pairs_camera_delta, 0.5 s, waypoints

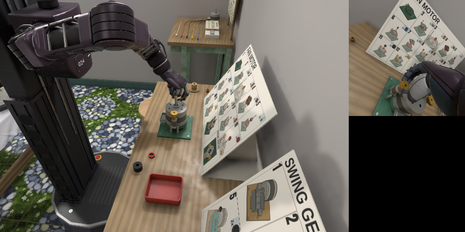R 12 -73 833, 0 77 63, 94 21 -25, 17, tips 12 25 104, 21 53 105, 6 56 105, -8 36 47, -19 35 43. Base. Camera 578, 0 -78 -63

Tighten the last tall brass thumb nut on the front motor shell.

position x=+0 y=+1 z=-1 rotation rx=-0.6 ry=-1.5 rz=-0.6 grip=-1 thumb thumb_x=+0 thumb_y=-2 thumb_z=+0 index index_x=+0 index_y=+2 index_z=+0 middle middle_x=+1 middle_y=+1 middle_z=+0 ring ring_x=+0 ring_y=-1 ring_z=+0 little little_x=+1 little_y=-1 little_z=+1 | base forward=+0 left=+0 turn_left=+0.0
